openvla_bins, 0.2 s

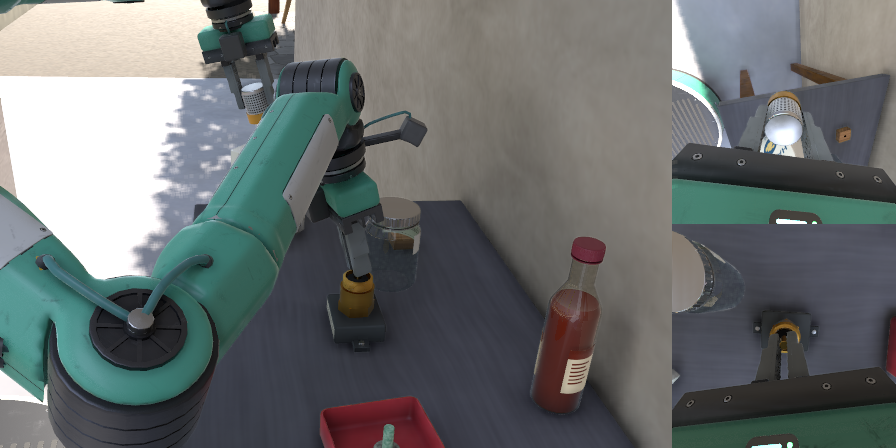R 26 43 836, 20 84 50, 36 41 -84, 9. L -128 -202 1139, 22 85 47, 97 -13 -22, 38. Base. Camera 495, 4 -90 -44

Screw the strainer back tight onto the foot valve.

128 128 128 128 128 128 0 128 128 128 128 128 128 66 128 128 128
